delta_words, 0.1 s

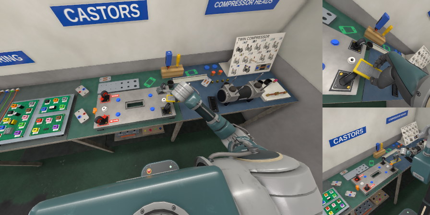R 97 558 388, 5 100 2, 12 -2 99, 33, tips 15 22 124, 23 68 124, 6 74 125, -10 43 56, -22 42 51. Base. Head -10 60. Camera 718, 0 87 49, 100 0 0

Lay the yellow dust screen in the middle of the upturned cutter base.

R left 56 up 1 away 3 ccw 3 close 15t501506499i500500500m500496499r500500500l500500500 E501500
